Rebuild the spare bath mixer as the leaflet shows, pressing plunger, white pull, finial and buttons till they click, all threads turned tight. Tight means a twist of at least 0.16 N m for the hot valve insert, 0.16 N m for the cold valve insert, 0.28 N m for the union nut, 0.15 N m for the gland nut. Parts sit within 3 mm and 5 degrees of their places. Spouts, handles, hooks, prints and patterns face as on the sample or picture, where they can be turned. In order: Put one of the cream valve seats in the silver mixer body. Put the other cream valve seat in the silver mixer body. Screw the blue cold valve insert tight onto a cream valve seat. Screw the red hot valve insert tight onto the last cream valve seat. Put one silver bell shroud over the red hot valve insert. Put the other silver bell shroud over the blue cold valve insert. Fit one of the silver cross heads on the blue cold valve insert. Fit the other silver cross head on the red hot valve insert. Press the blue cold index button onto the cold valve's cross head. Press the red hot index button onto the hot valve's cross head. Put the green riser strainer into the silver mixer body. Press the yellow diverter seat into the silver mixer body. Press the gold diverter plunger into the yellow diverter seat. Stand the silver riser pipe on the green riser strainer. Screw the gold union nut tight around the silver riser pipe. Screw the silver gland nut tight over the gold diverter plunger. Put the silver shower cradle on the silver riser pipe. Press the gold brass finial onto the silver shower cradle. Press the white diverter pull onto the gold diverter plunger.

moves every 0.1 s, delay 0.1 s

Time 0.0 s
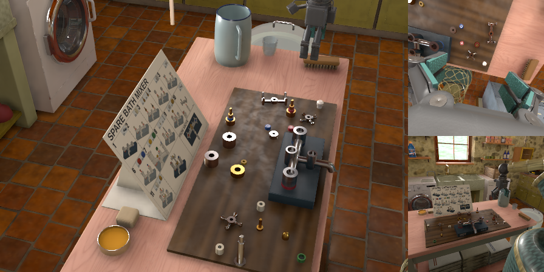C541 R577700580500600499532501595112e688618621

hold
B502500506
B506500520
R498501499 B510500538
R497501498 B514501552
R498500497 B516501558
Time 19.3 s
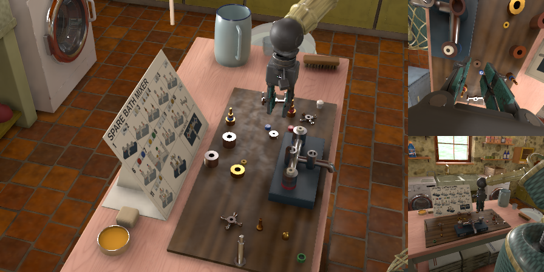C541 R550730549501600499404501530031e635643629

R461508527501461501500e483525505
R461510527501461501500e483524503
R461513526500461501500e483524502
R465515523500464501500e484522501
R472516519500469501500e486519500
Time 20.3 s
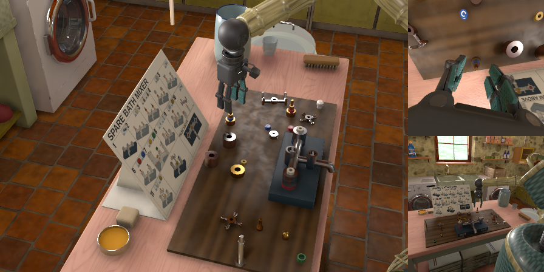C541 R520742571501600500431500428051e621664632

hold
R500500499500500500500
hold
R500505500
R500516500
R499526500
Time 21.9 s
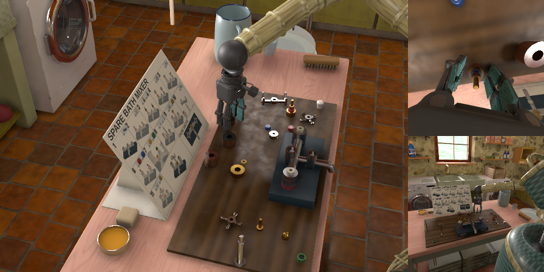C541 R520758571501600500431500427048e618670632

R500499499500500500472
hold
hold
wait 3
R501499499
hold
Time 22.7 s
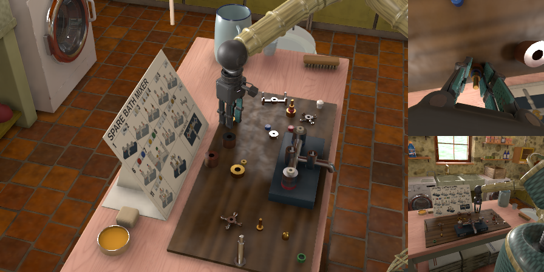C541 R520758571501600500431500427027e618670632

hold
hold
R501489499500494500500
R504479497500486500500
R511470492500479500500
R518466487500473500500e512491506
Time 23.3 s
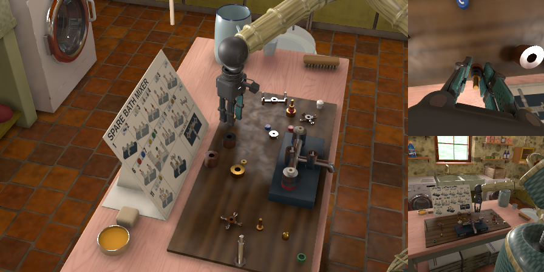C541 R520754570501600500439500421027e619669633

R526466481500469500500e514492508
R532470477500467500500e514492508
R537476474500466500500e513494507
R539481472500465499500e512495507
R541486472500465499500e509498506
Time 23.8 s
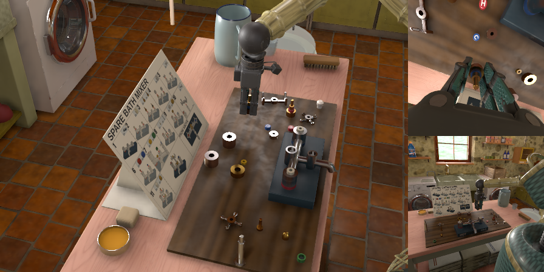C541 R535738560499600500491500400027e626664637

R541488471500465499500
R542491471500466499500
R542494470500466499500
R538498473500469499500e501502502
R532501477500473499500
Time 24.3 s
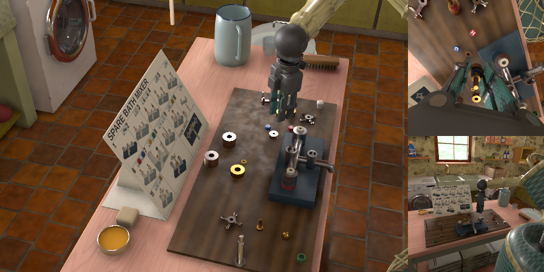C541 R557732545499600500553500415027e631662639

R523505484499480499500
R515506489499486499500
R507504494
R502501498500498500500
hold
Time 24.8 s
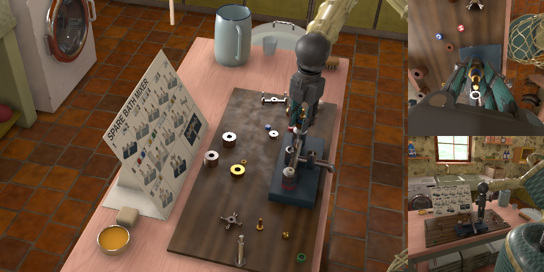C541 R568734537500600500578500437027e630663639

hold
R500500500
R500501499
R500503499
R500504499
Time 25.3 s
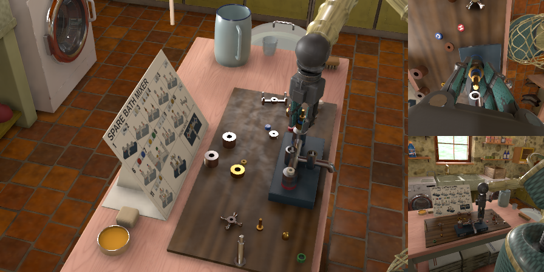C541 R568734537500600500578500438027e630663639

R501505500
R501505500
R500504500
R500502499
hold
